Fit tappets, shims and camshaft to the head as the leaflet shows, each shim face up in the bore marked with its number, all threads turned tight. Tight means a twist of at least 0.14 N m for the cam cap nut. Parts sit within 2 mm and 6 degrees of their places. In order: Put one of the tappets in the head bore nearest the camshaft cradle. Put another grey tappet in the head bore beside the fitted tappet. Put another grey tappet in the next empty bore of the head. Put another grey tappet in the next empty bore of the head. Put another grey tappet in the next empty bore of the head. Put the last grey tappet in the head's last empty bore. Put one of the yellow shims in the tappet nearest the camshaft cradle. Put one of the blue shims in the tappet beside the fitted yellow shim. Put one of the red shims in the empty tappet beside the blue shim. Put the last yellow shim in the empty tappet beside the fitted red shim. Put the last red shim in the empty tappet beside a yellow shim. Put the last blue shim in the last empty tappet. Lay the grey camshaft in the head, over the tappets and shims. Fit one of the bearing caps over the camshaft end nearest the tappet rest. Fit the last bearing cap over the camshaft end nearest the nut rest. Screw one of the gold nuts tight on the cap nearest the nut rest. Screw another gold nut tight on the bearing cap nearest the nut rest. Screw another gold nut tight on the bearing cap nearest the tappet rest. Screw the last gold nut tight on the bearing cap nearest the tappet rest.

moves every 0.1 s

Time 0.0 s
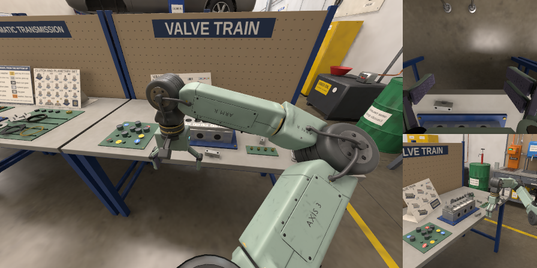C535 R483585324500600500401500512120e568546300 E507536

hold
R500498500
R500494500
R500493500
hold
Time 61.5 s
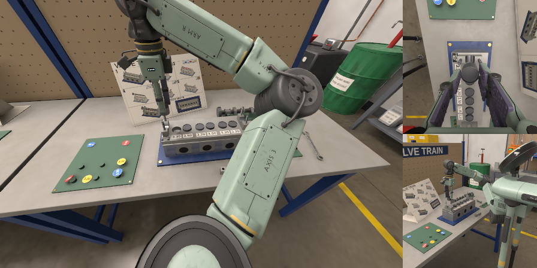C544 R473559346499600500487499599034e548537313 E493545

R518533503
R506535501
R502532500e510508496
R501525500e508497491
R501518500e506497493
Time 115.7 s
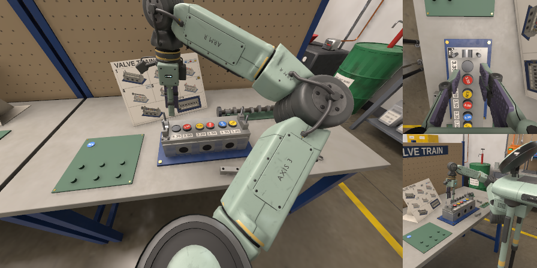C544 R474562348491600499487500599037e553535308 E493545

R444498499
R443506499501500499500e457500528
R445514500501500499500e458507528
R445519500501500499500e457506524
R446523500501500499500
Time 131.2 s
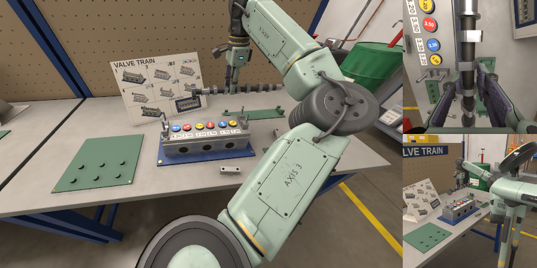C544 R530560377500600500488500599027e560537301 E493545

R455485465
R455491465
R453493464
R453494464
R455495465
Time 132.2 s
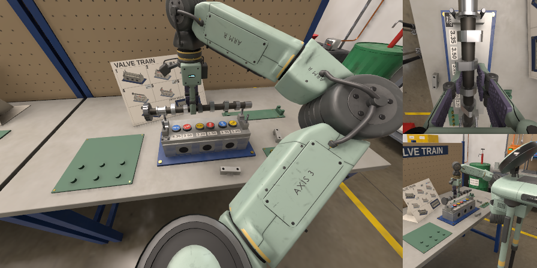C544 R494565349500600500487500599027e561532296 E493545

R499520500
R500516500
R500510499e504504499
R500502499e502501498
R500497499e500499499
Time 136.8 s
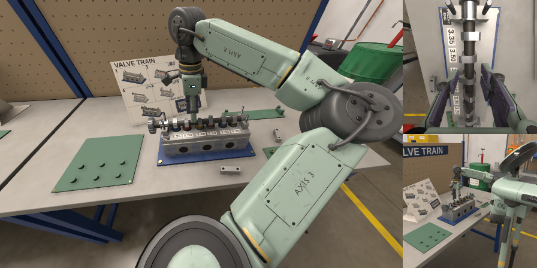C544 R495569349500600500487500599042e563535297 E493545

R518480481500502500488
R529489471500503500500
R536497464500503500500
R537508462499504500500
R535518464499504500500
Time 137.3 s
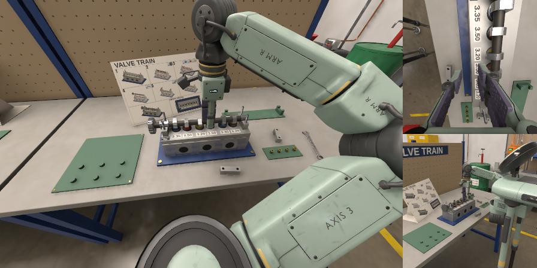C544 R510567333500600501493499600030e574537281 E493545

R532529468499504500500
R529537471499504500500e521518455
R526542474499504500500e516511451
R524542475499504500500e514516455
R521541478500504500500e513524463
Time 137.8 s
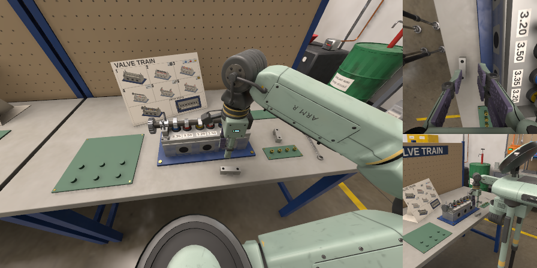C544 R524587319500600500500500600030e585547258 E493545

R518538482500503500500e508517466
R511530488e501501472
R505520494499501500500e500497484
R502510498
hold
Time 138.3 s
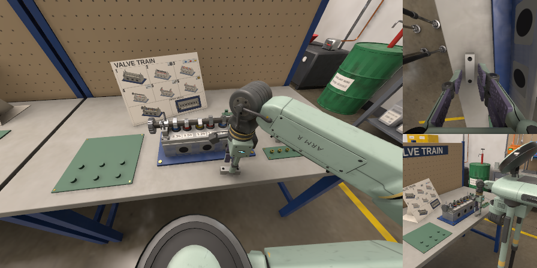C544 R529599315500600500503500600030e587551247 E493545

R500500500
hold
R500501500
R500506500
R500511500501499500500
R500514500
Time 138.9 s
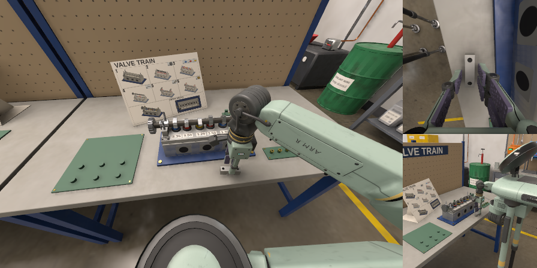C544 R528602315500600500502500600030e587552247 E493545

R500513500
R500508500
hold
hold
R500500500500500500485
R500500500
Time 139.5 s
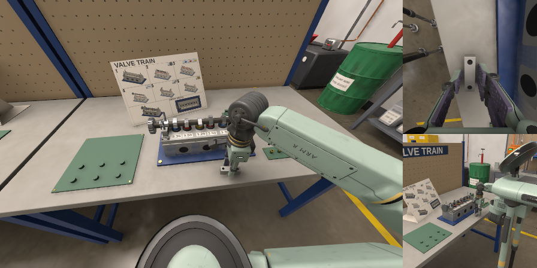C544 R528604315500600501502499600030e588554247 E493545

hold
hold
hold
hold
hold
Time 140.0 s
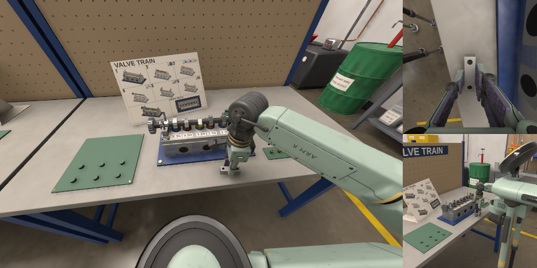C544 R528604315500600500502500600020e588554247 E493545

hold
Re501503501
Re503513506
Re505522509
R500499500e504524512
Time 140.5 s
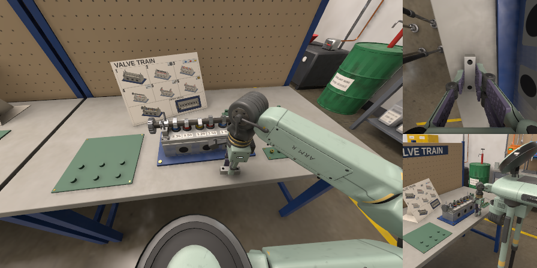C544 R528604315500600501502499600020e589559248 E493545

R500494500e501506505
R500486500e496481497
R500477500e491464492
R498472501500502500500e492469495
R493469504500507500500e491472503
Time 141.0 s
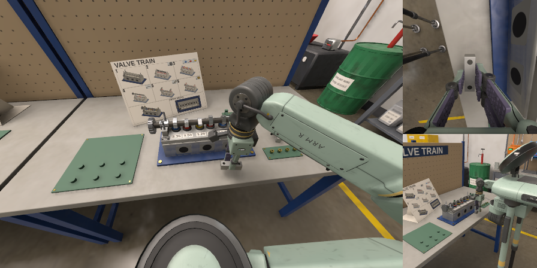C544 R528595315500600501504499600020e587551248 E493545

R488469507500513500500
R484469509500517500500e490475516
R482467510500520500500e491480522
R481468510500520501500e493489528
R481469511500520501500e493494533
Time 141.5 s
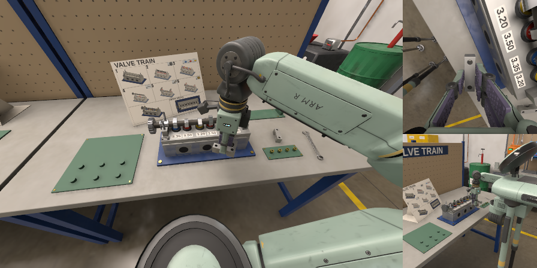C544 R519578320500600501535499594020e582540257 E493545

R480471512500520500500e492496536
R478472513499520500500e489494538
R474473514500520500500e486493540
R472475515500520500500e483492539
R471479516500520500500e480488534
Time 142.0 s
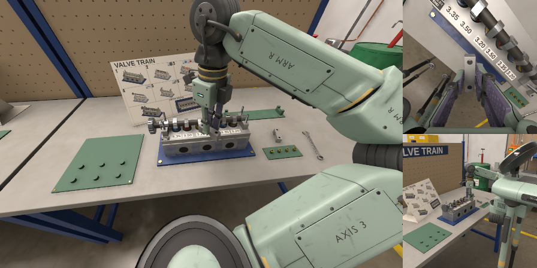C544 R507564327500600500565500576020e576537276 E493545

R470482517500520500500e479488532
R468486518500521500500e477485528
R468490518501520500500e476481521
R468492518501520500500e476485522
R468494518501520500500e476491525
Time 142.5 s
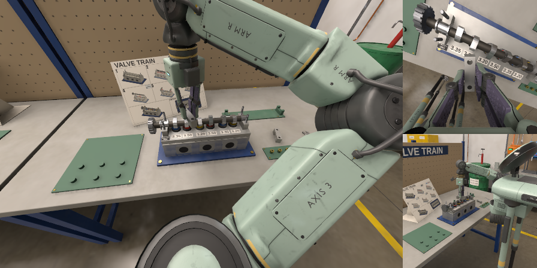C544 R491558336501600500588500548020e564529290 E493545

R467497520501520501500e475497529
R465498520501520501500e473502533
R467499519500519501500e474505533
R470501517500517500500e475501525
R478506512501512500500
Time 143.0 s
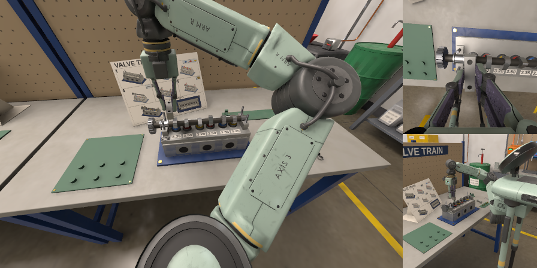C544 R476558344500600499598500519020e550529305 E493545

R488510506501507500500
R496508502
R499503501
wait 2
R500500500
R498500500
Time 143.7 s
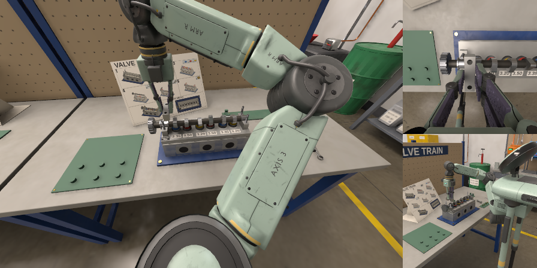C544 R472561346500600500599500513020e548529307 E493545

R495500499
R494500499e496503506
R494500499e496507509
R494500500e496509510
R494500500e496507508
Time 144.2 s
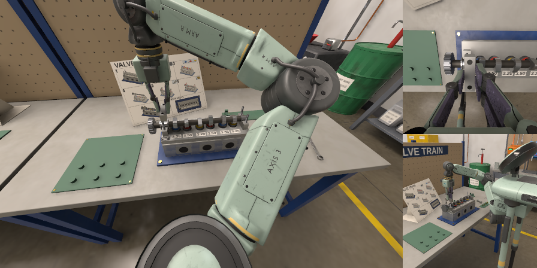C544 R469561346500600500599500513020e546531310 E493545

R495501499e497504505
R496502499
R498504500
R500505500
R501506500
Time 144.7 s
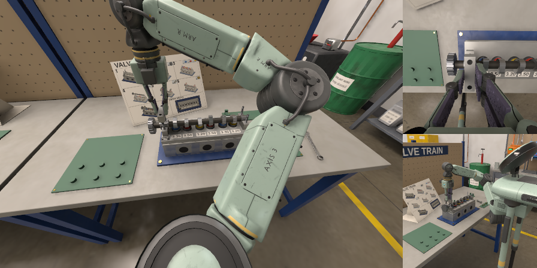C544 R468562346500600500599500513020e545532311 E493545

R500506500
R500506500
R500505500
R500505500
R500506500
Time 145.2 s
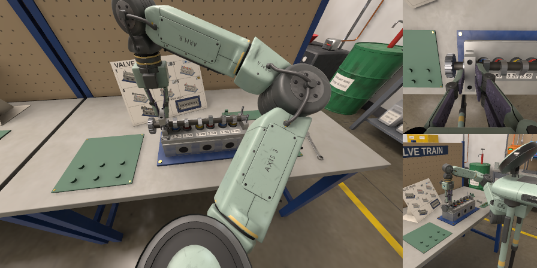C544 R468565346500600500599500513020e546533311 E493545

R500506500
R500506500
R500506500
R500506500
R500505500
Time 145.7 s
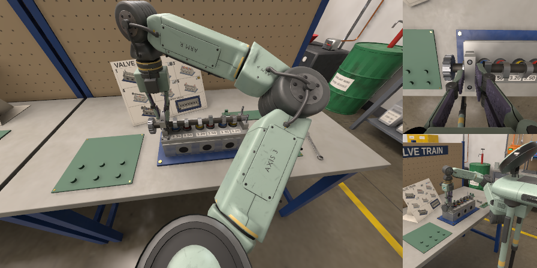C544 R468568346500600500599500513020e547535312 E493545

R500505500
R500505500
R500506500
R500506500
R500505500
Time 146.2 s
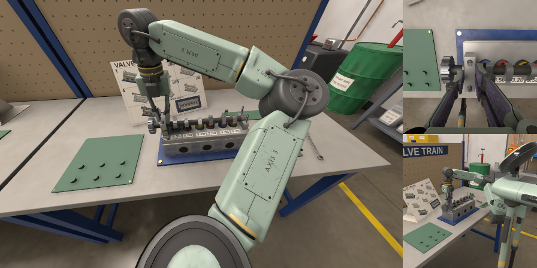C544 R468571346500600500599500513020e548536312 E493545

hold
hold
R500500500500500500510
R500499500500500500506
hold
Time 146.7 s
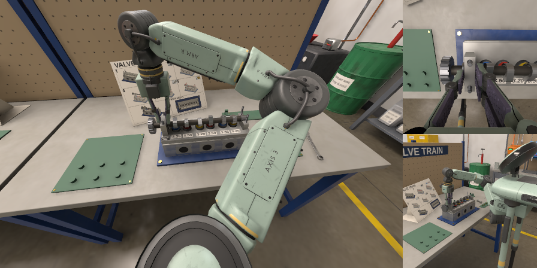C544 R468572346500600500599500513024e548536312 E493545

hold
hold
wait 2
R500494500
R501487500
R504479500
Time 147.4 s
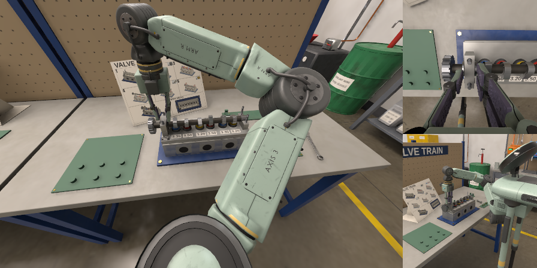C544 R468568346500600500599500513026e547535312 E493545

R509477501500500500504
R523483503500502500500
R539492505500503500500
R551498506500503500500
R555499506500503500500
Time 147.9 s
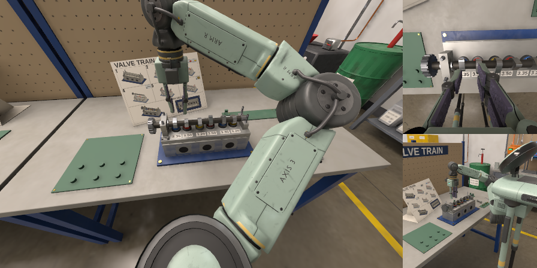C544 R485562348500600500600500510030e555535305 E493545

R555499506500504500500e529515480
R556499507500504499500e526511478
R555499508500504499500e522498470
R555498507499504499500e519495469
R555498506500504499500
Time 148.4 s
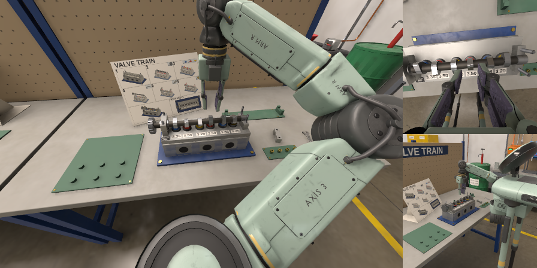C544 R514561351500600500600500502030e568538292 E493545

R556499507500503500500
R555500507500503500500e512496474
R555499507500504499500e509493475
R556499506500504499500e508498481
R554502507500504499500
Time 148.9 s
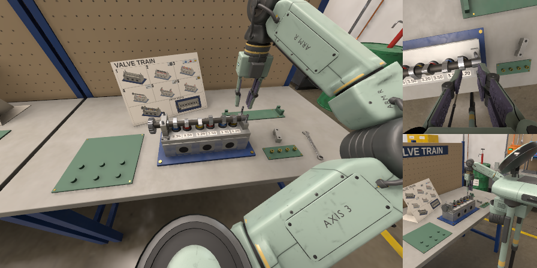C544 R542561355499600500600501496030e575538281 E493545

R555508507500504499500
R552515506500504499500e507505487
R548524506500504500500e507503485
R546531506501504499500
R542535506501504499500
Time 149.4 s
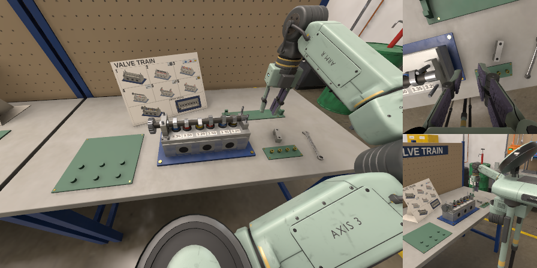C544 R567572358500600500599500489030e579542275 E493545

R540539505500504499500
R539540505500504500500
R537539505501503500500
R536537505501503499500
R530533504500503499500
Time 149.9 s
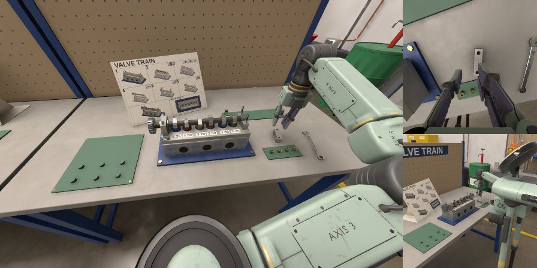C544 R587592360500600500599500483030e583552273 E493545

R519527503
R509519502
R502509501
hold
hold
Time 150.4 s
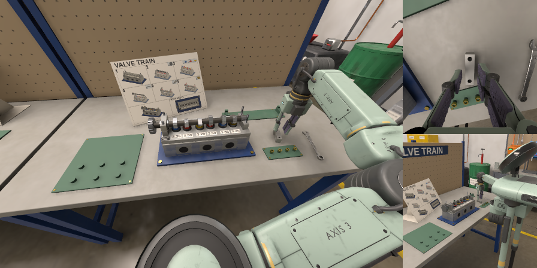C544 R591598361500600500598500482030e584557273 E493545

hold
R499505500
R499511500501501500500
R500515500
R500514500
R499509500
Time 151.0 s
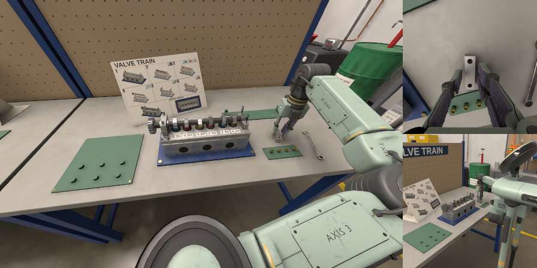C544 R590603361500600501598500481030e585559272 E493545

hold
hold
R500499500500500500484
hold
hold
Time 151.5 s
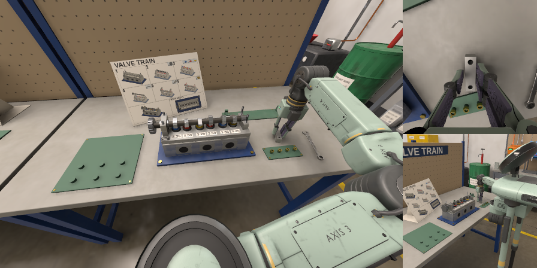C544 R590604361500600501598500481024e585559272 E493545

R500500500
hold
hold
hold
hold
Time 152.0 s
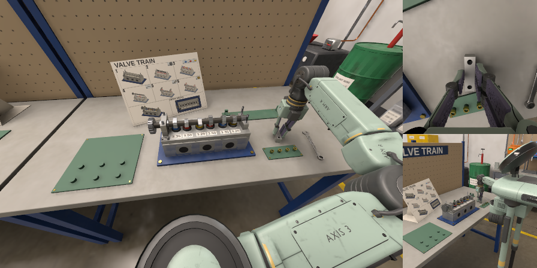C544 R590604361500600501598500481020e585559272 E493545

R500493500
R500484500
R498474500
R495468499500499500500
R484463498500496500500
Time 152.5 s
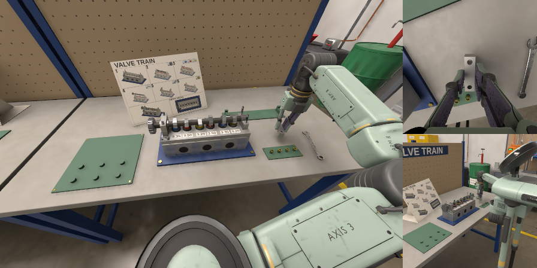C544 R589595361500600501598500481020e584555273 E493545

R474460497499493500500
R465458496499492500500
R462456496499491500500
R462456496500491500500
R462456496500491501500
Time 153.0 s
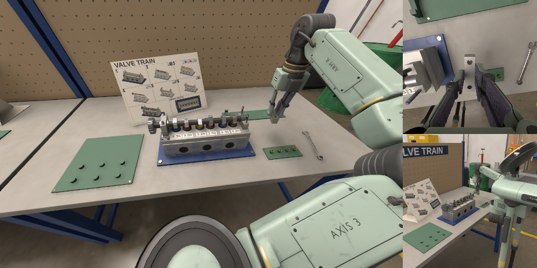C544 R571571359501600500600499497020e580544274 E493545

R459457495500490501500e488482509
R458461495499490500500e488486513
R457472496499491500500e490490512
R460486496499493500500e493494510
R472502497500496501500e499500504
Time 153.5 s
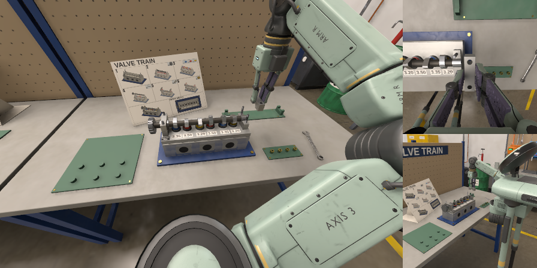C544 R550557356501600500599499512020e575537279 E493545

R483510498500498501500
R494509499500499501500
hold
hold
R500500500
R498501500
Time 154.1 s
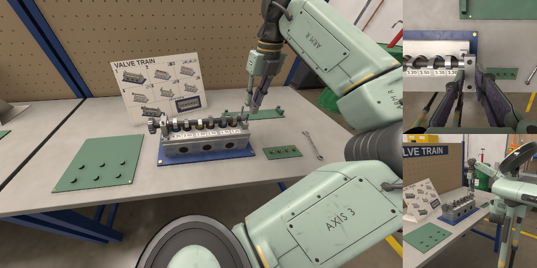C544 R548560356500600500599500513020e575538279 E493545

R496501500
R494500499
R494500499
R494500499
R494500499
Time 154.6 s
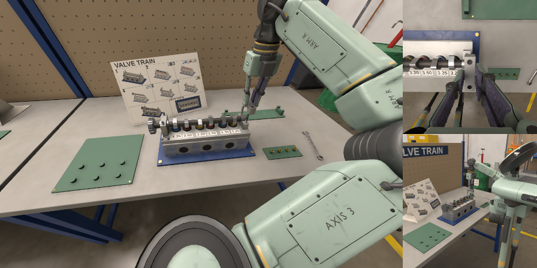C544 R545561356500600500599500513020e575538279 E493545

R495500499
R496501500
R497504500
R499506500
R500506500
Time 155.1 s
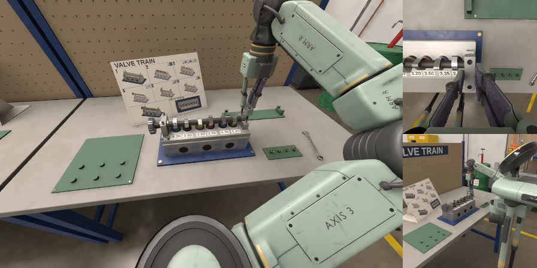C544 R543562355500600500599500513020e575538279 E493545

R500505500
R500505500
R500506500
R500506500
R500506500
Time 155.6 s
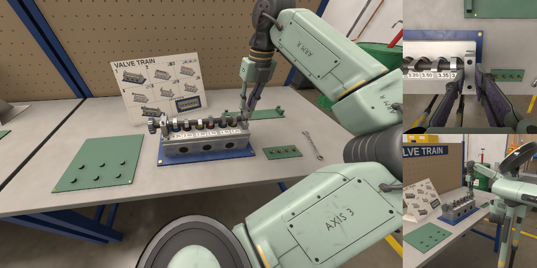C544 R543565355500600500599500513020e576540279 E493545

R500505500
R500505500
R500506500
R501506500
R501506500
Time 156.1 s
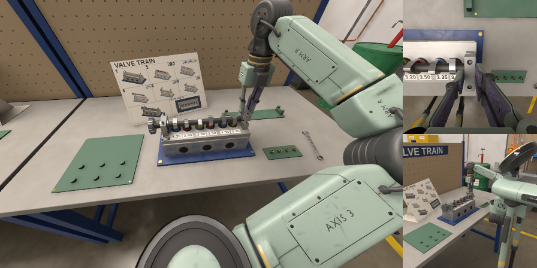C544 R543568355500600500599500513020e577541279 E493545

R500505500
R500506500
R500506500
R500506500
R500505500
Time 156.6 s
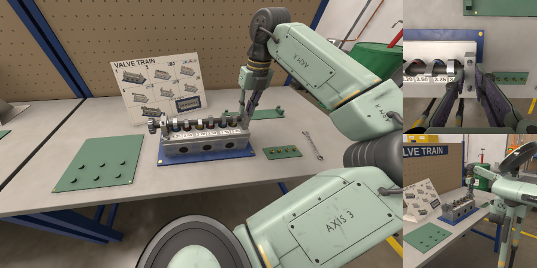C544 R543571355500600500599500513020e578543278 E493545

hold
hold
R500500500500500500510
R500499500500500500506
hold
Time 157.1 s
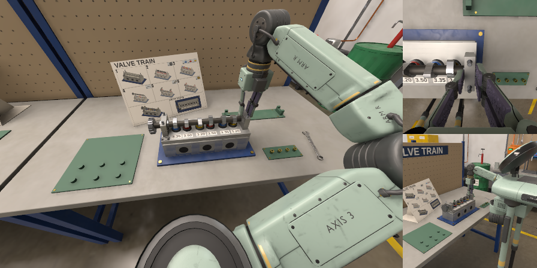C544 R543572355500600501599500513023e578543278 E493545

hold
hold
hold
hold
R500492500
R500484499
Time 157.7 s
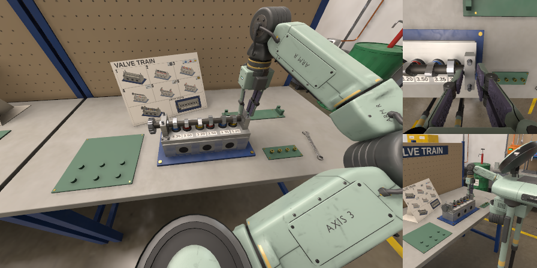C544 R543570355500600500599500513026e578542278 E493545

R503478498500497500500
R508478495500491500494
R516485491500481500500e501497492
R523493486500472499500e505498483
R528501483500466500500e508500477
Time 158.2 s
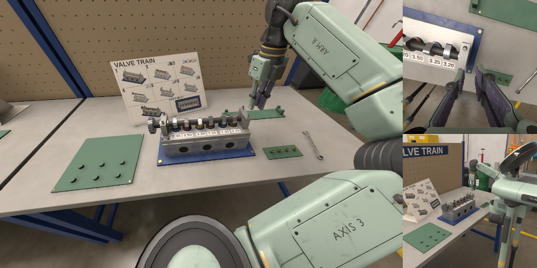C544 R551562351500600501591500542020e577539275 E493545

R529506483500464500500e509501475
R525513485499464500500e508504477
R520517488500464499500e507505480
R517521490500464500500e508510483
R517524490500463500500e507508482
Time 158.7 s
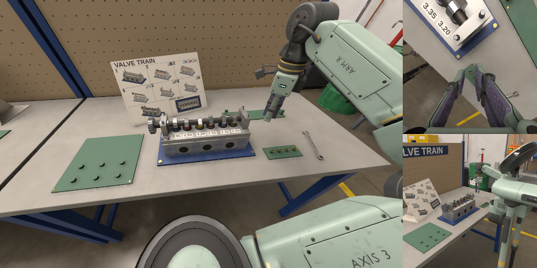C544 R561569345500600500553500585020e582542264 E493545

R515526492500464500500e507510484
R514528491500464499500e505506483
R514531491500464500500e507513485
R515531491500464500500e506512484
R515531492500464500500e506513484
